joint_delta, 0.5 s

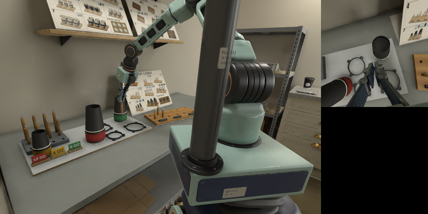R joints -3 43 40 96 -45 31 26, 569 337 172, 31 25 -92, 62 -79 0, 4. Torso joints 393. Camera -369 276 445, 93 -16 -33, -16 -99 4

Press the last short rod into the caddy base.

R638561529470503494349496
